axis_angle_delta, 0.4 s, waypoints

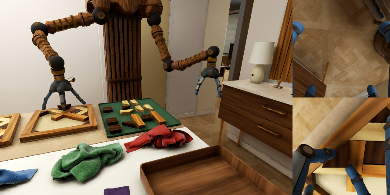R 404 -586 62, -10 1 -99, 99 -5 -10, 36, tips 0 -28 178, 124 0 174, 0 28 179, -116 0 177. L 679 392 118, 0 0 -100, 0 -100 0, 195, tips 0 110 179, 110 0 179, 0 -110 179, -110 0 179. Base. Camera 1556 -541 466, -85 41 -32, 43 90 1

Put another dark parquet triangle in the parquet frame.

right position: 0.4 0.0 -0.6; rotation: 0.11 0.99 -0.03 2.2; gripper: 2.1; thumb: 0.0 1.1 -0.5; index: 0.5 0.0 -0.3; middle: 0.0 -1.7 -0.8; ring: -0.1 0.0 0.0
left position: 0.0 0.0 0.0; rotation: -0.94 0.33 -0.04 0.1
base: 0.0 0.0 0.0
